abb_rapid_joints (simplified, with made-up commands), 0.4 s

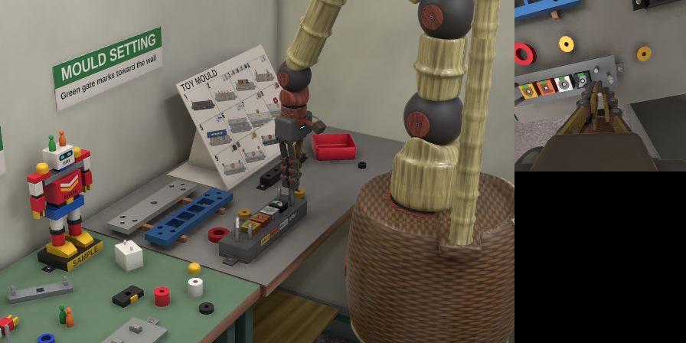R joints 35 -2 45 111 0 26 -4, 353 -227 111, -1 0 -100, -52 -86 0, 9. Torso joints 343. Base. Camera 149 1698 1017, 14 -90 -42, -99 -15 0
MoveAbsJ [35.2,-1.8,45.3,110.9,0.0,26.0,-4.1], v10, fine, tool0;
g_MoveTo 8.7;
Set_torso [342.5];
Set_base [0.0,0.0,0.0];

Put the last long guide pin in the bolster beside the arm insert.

MoveAbsJ [35.2,0.3,46.8,109.8,0.1,23.4,-4.0], v50, fine, tool0;
g_MoveTo 0.0;
Set_base [0.1,-0.2,0.0];
